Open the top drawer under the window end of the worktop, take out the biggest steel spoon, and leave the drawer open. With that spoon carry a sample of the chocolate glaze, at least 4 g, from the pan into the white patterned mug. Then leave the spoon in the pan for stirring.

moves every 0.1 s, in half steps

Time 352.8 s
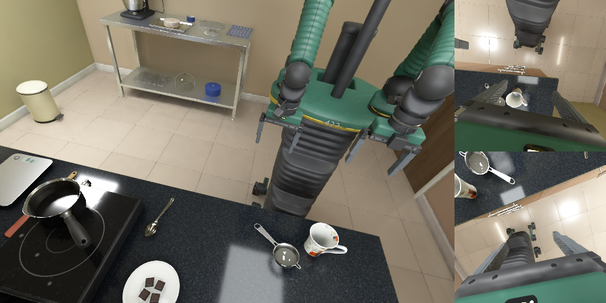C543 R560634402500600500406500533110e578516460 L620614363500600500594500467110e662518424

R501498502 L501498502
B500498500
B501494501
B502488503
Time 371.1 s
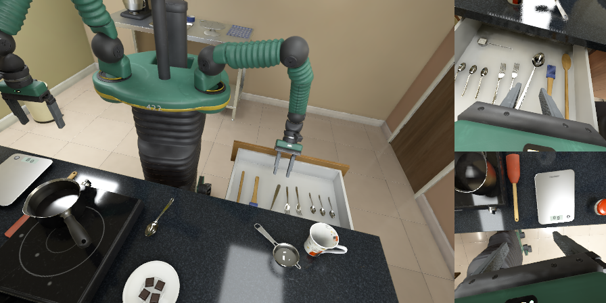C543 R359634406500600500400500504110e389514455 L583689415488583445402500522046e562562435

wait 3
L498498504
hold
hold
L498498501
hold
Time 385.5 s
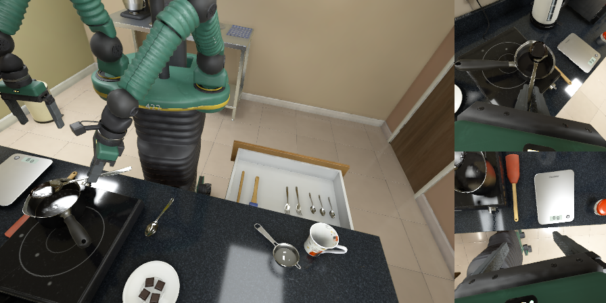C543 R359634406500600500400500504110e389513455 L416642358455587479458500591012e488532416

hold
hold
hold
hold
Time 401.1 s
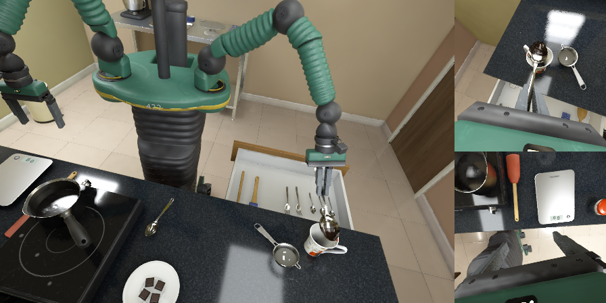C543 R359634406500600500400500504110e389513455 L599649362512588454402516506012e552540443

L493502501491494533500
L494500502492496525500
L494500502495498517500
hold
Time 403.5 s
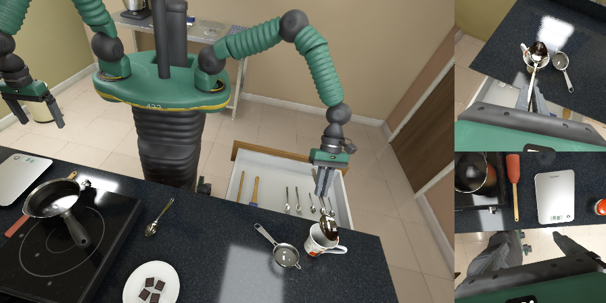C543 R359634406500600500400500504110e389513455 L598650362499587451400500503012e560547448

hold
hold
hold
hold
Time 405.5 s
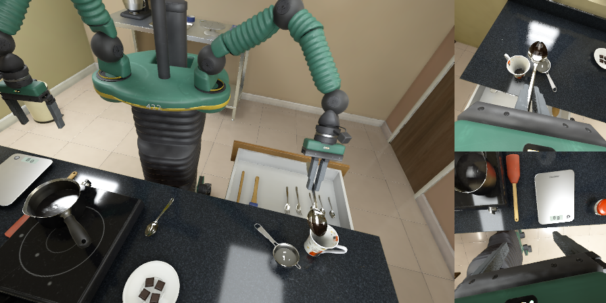C543 R359634406500600500400500504110e389513455 L585638359494587450401500512012e553538449

hold
hold
hold
hold
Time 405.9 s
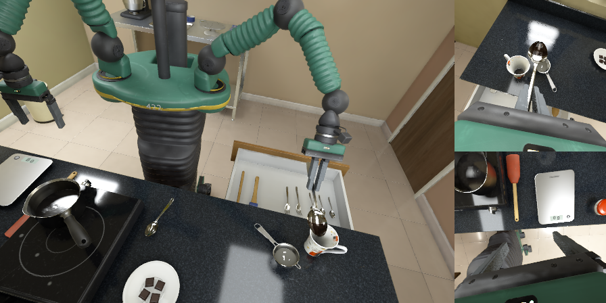C543 R359634406500600500400500504110e389513455 L585638359494586450401500512012e553538449

hold
hold
L485494504500502500500
L471494505500506500500
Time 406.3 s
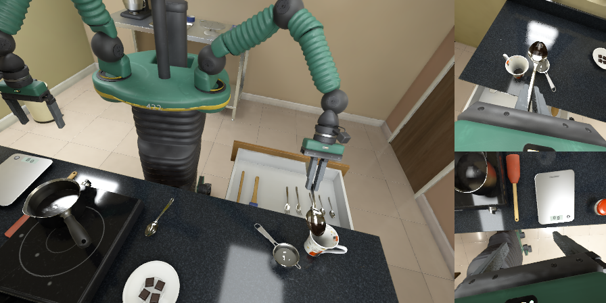C543 R359634406500600500400500504110e389513455 L583638359493587450401500514012e553538449

L449496507500508500500
L431496509498510501500
L416496510498514501500e486480514
L412494511498516501500e486482514
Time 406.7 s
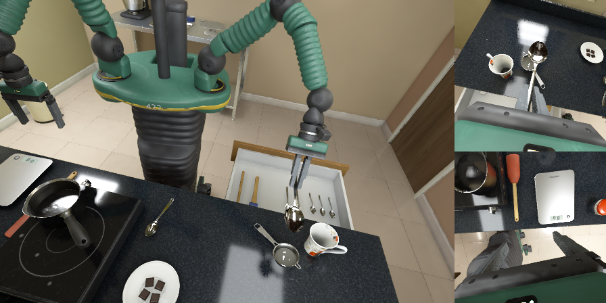C543 R359634406500600500400500504110e389513455 L569638360489586451402500522012e550534451

L411496510498514501500e482482509
L411496510498514501500e481482505
L409496508500516500500e483484504
L409496508498516501500
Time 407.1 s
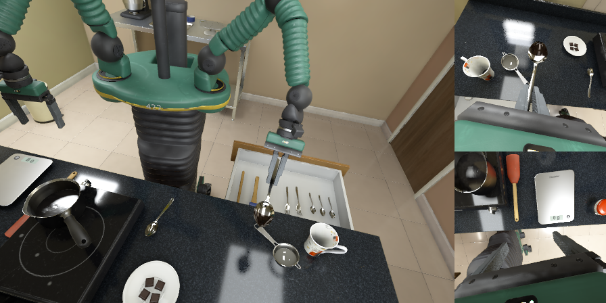C543 R359634406500600500400500504110e389513455 L550638362483586452405500532012e546529453

L409498508498514501500
L411496507498514501500
L411496507498514501500
L408496507498516501500
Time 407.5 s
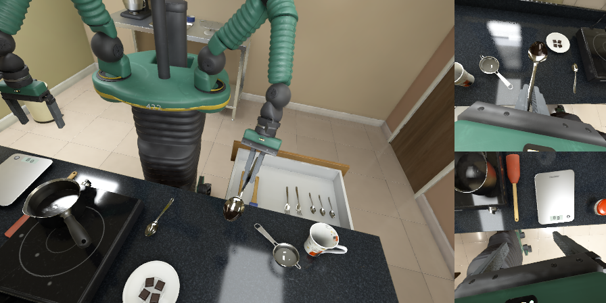C543 R359634406500600500400500504110e389513455 L531638363478586453409500542012e541526452

L410496505498516501500
L411496504498514501500
L410498505498514501500
L411498504500516500500
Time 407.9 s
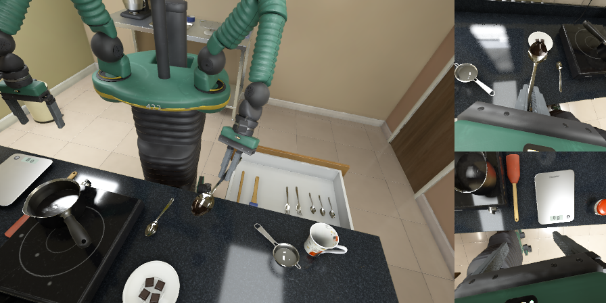C543 R359634406500600500400500504110e389513455 L513638364473585455414500551012e537524449

L410496503500516500500
L410496503498516501500
L410496503498516501500
L412498501498516501500
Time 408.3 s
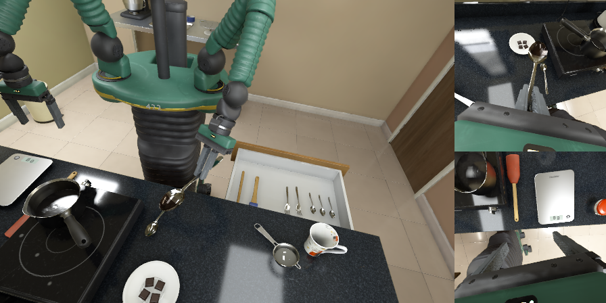C543 R359634406500600500400500504110e389513455 L496638364469585458420500560012e531522444

L412498501500518500500
L410496500500518500500
L411496497500516500500e473504466
L411496497498516501500e471506464
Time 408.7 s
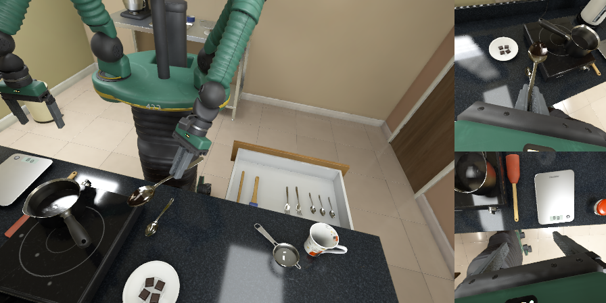C543 R359634406500600500400500504110e389513455 L477639363464586463428500569012e524522437

L409498498500518503500e466504463
L411498497500518500500e460506463
L411498497500518500500e456508464
L409496495498516501500e454508465
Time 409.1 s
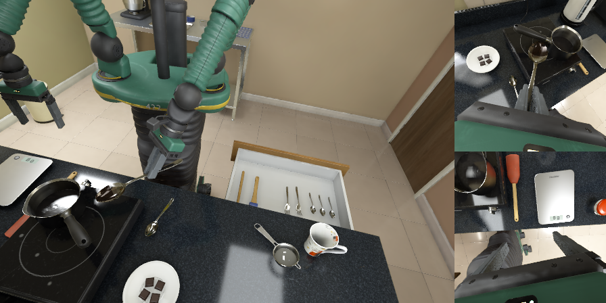C543 R359634406500600500400500504110e389513455 L455639362459586469439500579012e515523429

L408496497498516501500e453510466
L408496497500516500500e451514467
L407496495500518500500
L408496494498518501500
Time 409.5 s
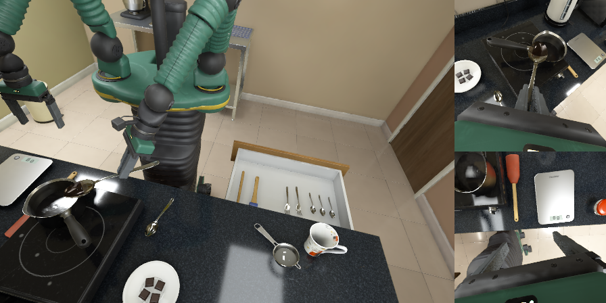C543 R359634406500600500400500504110e389513455 L435639361456586475450500586012e504526422

L411496494498516501500
L418496496498514501500
L439496497500510500500
L463496499498506501500
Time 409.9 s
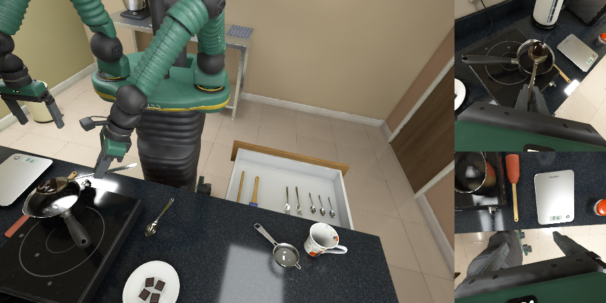C543 R359634406500600500400500504110e389513455 L419639360454586479458500591012e494529418

L484496500498504501500
L498496501
hold
hold
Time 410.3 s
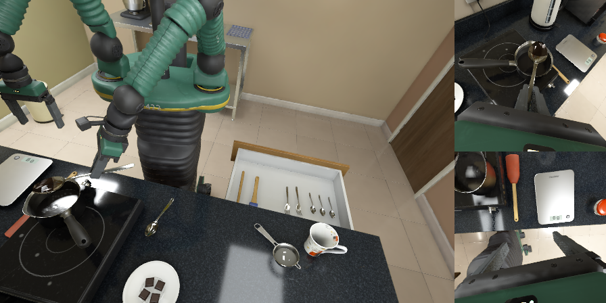C543 R359634406500600500400500504110e389513455 L418639360453586479459500591012e492530417

hold
hold
L504496502
hold
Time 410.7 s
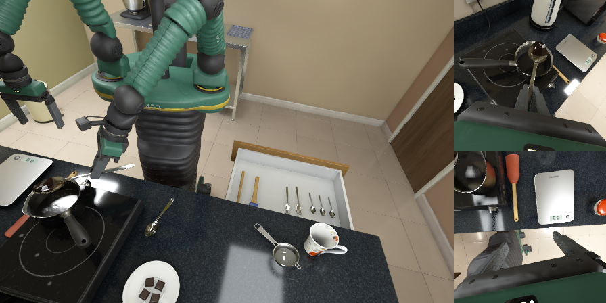C543 R359634406500600500400500504110e389513455 L418639360453586479459500591012e492530417

L505496503
L504496502
hold
hold
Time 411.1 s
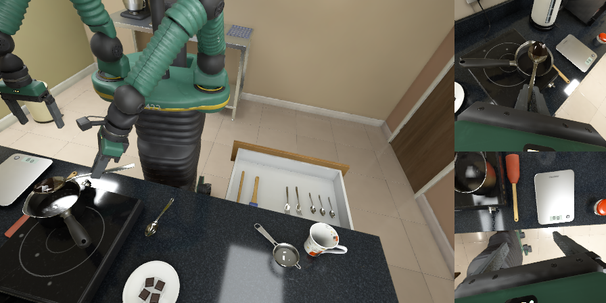C543 R359634406500600500400500504110e389513455 L419639359453586479459500591012e493530417

hold
hold
hold
hold
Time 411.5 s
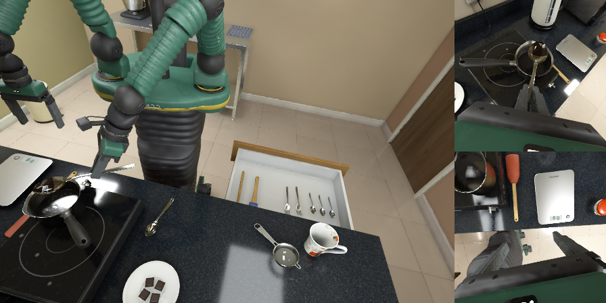C543 R359634406500600500400500504110e389513455 L419639359453586479459500591012e493530417

hold
L501494502504500492500
L497490500509500483500
L492486496511500476500
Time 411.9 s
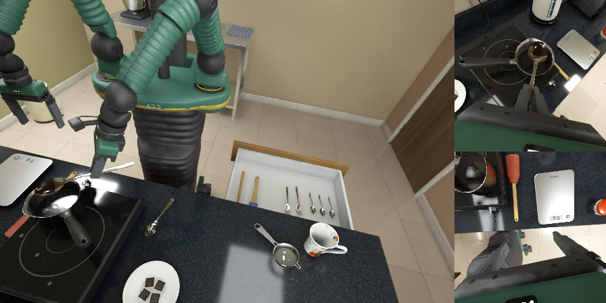C543 R359634406500600500400500504110e389513455 L418638359461590483459499591012e488530418

L491486495512500473500
L491486495510498474500
L491490495510498477500
L491508495509500480500
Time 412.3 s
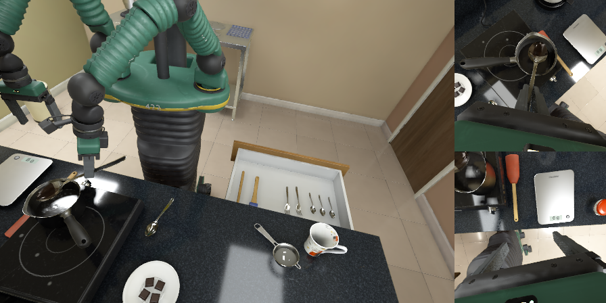C543 R359634406500600500400500504110e389513455 L416637358479597491458499591012e476533418

L488526494508500481500e459544471
L486532496506500485500e462548472
L486532496504500489500
L489530496
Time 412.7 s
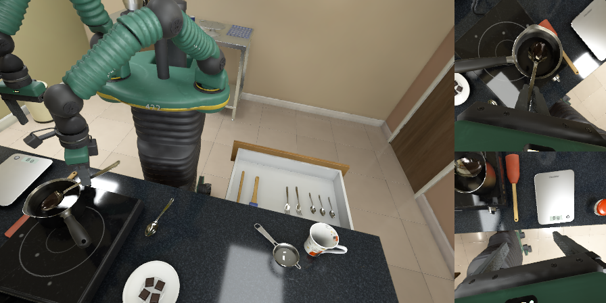C543 R359634406500600500400500504110e389513455 L413644356490599496458500591012e468542413

L493528498
L496524501
L497518500498500504500
L500510500
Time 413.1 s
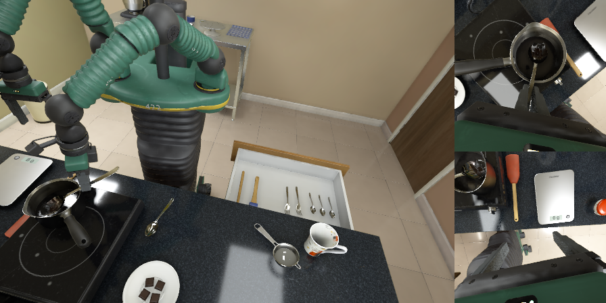C543 R359634406500600500400500504110e389513455 L411649355489599495458500591012e466546411

L501504502498500504500
hold
hold
hold
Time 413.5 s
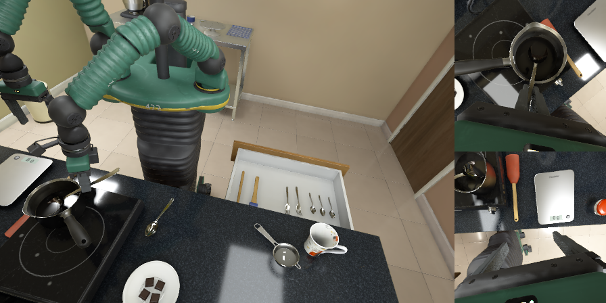C543 R359634406500600500400500504110e389513455 L411650355487599494458500591012e466545411

hold
hold
hold
hold
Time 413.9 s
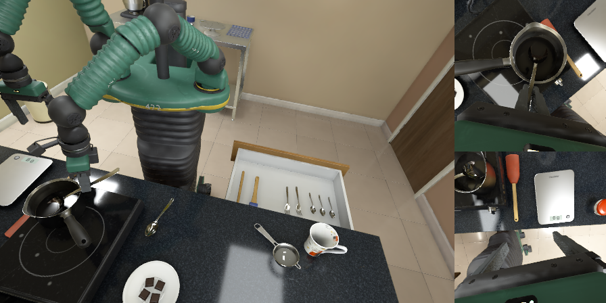C543 R359634406500600500400500504110e389513455 L411650355487599494458500591012e466546411

L502494503500500503500
L509484505494500515500
L516474508487500528500
L522464511483500534500
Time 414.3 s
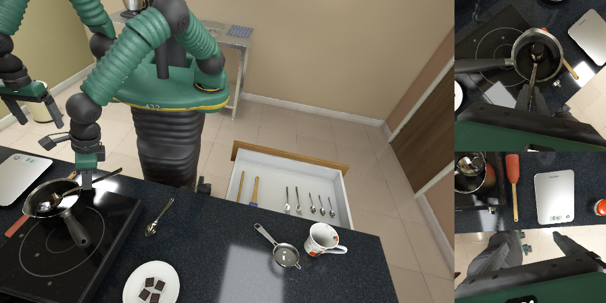C543 R358634406500600500400500504110e389513455 L413647356474596488458500591012e473540412

L522462511483500534500
L520470509485500535500
L517480509487500531500
L512488506492500519500
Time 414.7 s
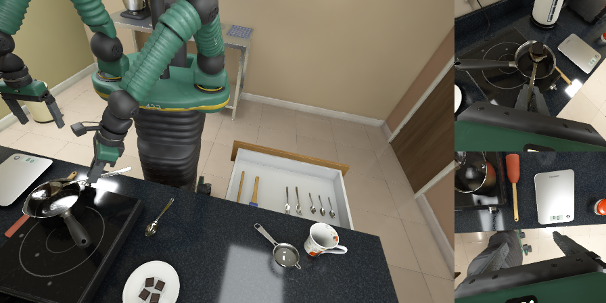C543 R359634406500600500400500504110e389513455 L416642358453586478458500591012e490533415

hold
hold
hold
hold
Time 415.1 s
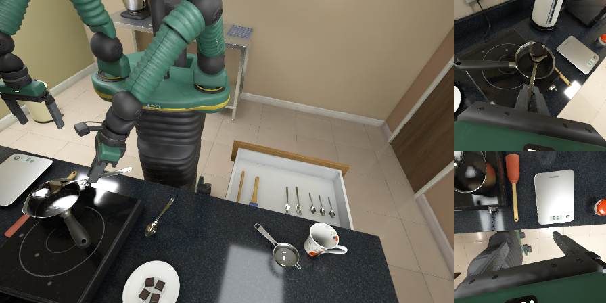C543 R359634406500600500400500504110e389513455 L416642358452585478458500591012e492533414

hold
hold
hold
hold
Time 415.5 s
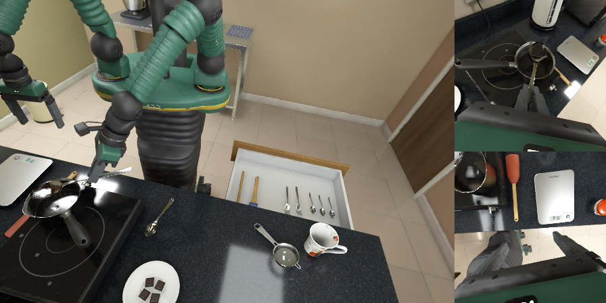C543 R359634406500600500400500504110e389513455 L416642358452585478458500591012e492533414

hold
hold
hold
hold
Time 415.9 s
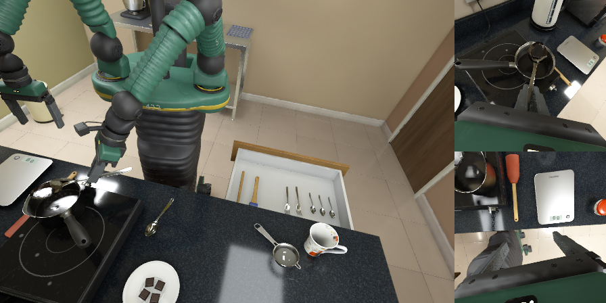C543 R359634406500600500400500504110e389513455 L416642358452585478458500591012e492533414

hold
hold
hold
hold
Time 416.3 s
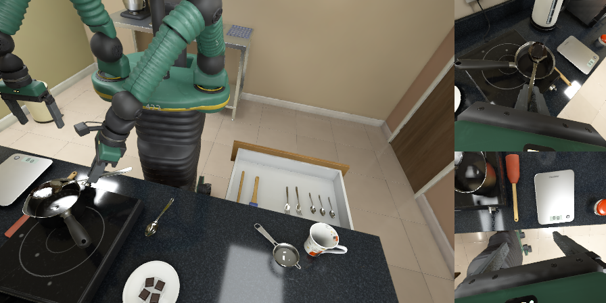C543 R359634406500600500400500504110e389513455 L416642358452585478458500591012e492533414

hold
hold
hold
hold
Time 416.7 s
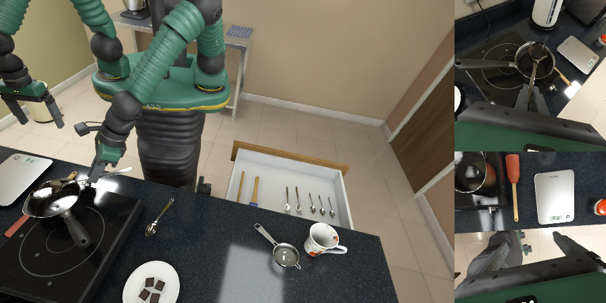C543 R359634406500600500400500504110e389513455 L416642358452585478458500591012e492533414

hold
hold
hold
hold
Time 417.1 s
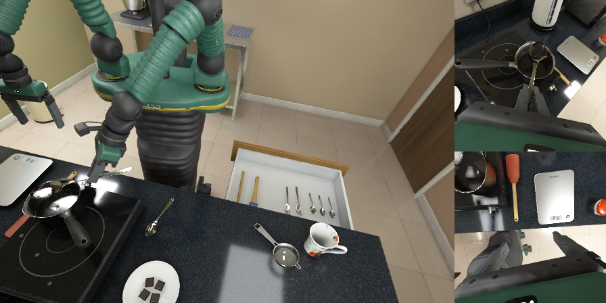C543 R359634406500600500400500504110e389513455 L416642358452585478458500591012e492533414

hold
hold
hold
hold
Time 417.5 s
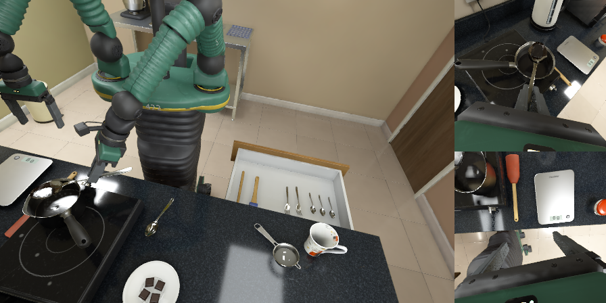C543 R359634406500600500400500504110e389513455 L416642358452585478458500591012e492533414

hold
hold
hold
hold
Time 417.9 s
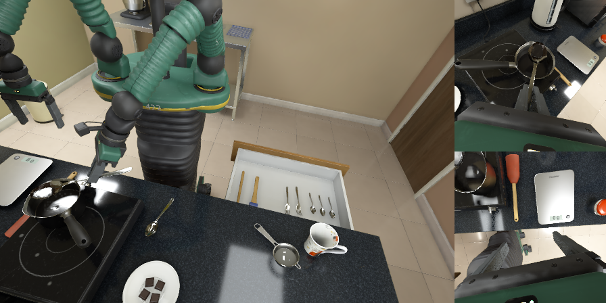C543 R359634406500600500400500504110e389513455 L416642358452585478458500591012e492533414

hold
hold
hold
L504496502
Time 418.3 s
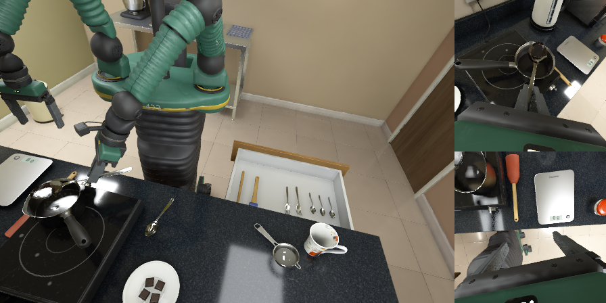C543 R359634406500600500400500504110e389513455 L416642358452585478458500591012e492533414

L507494502
L512494503
L520494502
L539492504498496501500
